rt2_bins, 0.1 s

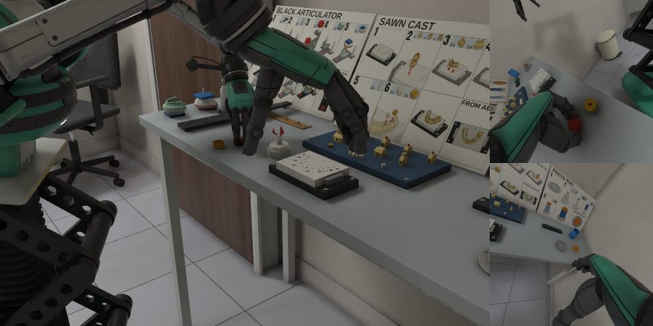R 496 -385 227, 1 0 -100, 100 0 1, 96, tips 15 -12 123, 21 106 124, 4 106 125, -13 107 122, -28 104 102. L 454 220 15, 0 -1 -100, -17 98 -1, 30, tips 15 -23 125, 24 -67 126, 6 -69 125, -10 -40 66, -22 -39 60. Base. Camera 400 -904 428, 5 92 -39, 100 -8 -5

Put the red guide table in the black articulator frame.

0 128 128 128 128 128 128 0 128 128 128 128 128 128 128 128 128 128 128 128 128 128 128 128 128 128 128 128 128 200 128 126 128 128 130 128 128 129 128 128 128 128 128 128 128 128 128 128
